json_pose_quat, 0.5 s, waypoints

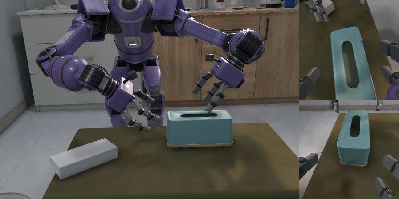R 733 95 110, -14 79 -60, 97 0 -23, 128. L 733 268 140, 0 -59 -81, -100 -1 0, 128. Camera 1707 95 512, -94 -1 -34, 0 100 -4
{"right": {"position": [0.733, 0.095, 0.110], "rotation": [0.383, -0.667, -0.594, -0.237], "gripper": 0.128}, "left": {"position": [0.733, 0.268, 0.140], "rotation": [0.219, 0.676, -0.669, 0.219], "gripper": 0.128}}

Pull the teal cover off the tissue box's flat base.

{"right": {"position": [0.734, 0.123, 0.091], "rotation": [0.381, -0.666, -0.596, -0.235]}, "left": {"position": [0.734, 0.257, 0.111], "rotation": [0.218, 0.672, -0.673, 0.222], "gripper": 0.123}}
